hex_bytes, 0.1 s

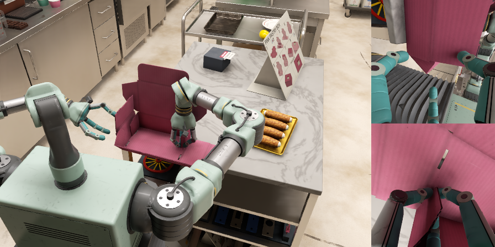R -12 853 941, -3 100 -6, -91 0 42, 0, tips 0 -9 142, 6 6 143, -5 5 143. L -288 764 935, 88 44 -19, 48 -77 42, 94, tips 0 55 146, 48 -28 146, -47 -27 147. Base. Camera 867, 0 62 78, 100 0 0

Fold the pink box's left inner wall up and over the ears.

800800800800800800FF380080080080080080080080080080E7EF81F7A880787D474800814804800800800800800800800800800
